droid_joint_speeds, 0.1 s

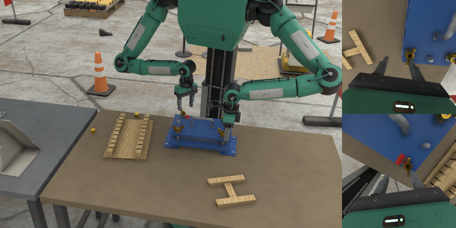R joints 20 29 -80 129 25 -102 29, 234 -63 986, 1 0 -100, 84 -54 0, 60. L joints 48 51 -90 122 49 -77 -4, 372 203 986, 0 0 -100, -98 -17 0, 60. Torso joints 910. Base. Camera 1626 506 1879, -77 -36 -53, -43 90 1

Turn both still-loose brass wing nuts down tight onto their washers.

[0.09, -0.18, -0.22, -0.05, 0.00, -0.05, -0.33, 0.45, -0.02, -0.11, 0.16, -0.21, 0.12, -0.04, 0.37, 0.45, 0.000, 0.000, 0.000, 0.00]
